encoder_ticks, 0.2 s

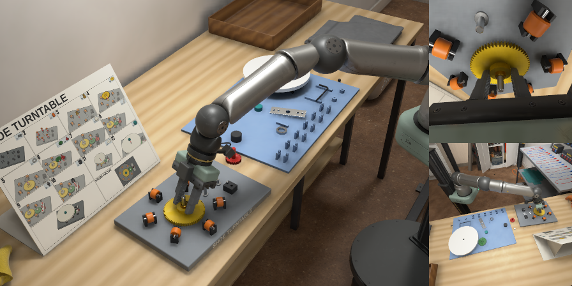R joints 28 73 56 48 -54 53 0, 830 -84 48, 41 8 -91, -20 98 0, 35. Torso joints 465. Base. Camera 1254 827 1003, -39 -69 -61, -87 50 -1
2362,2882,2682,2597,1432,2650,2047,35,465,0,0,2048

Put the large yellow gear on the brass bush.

2364,2878,2679,2607,1428,2641,2052,50,465,0,0,2048
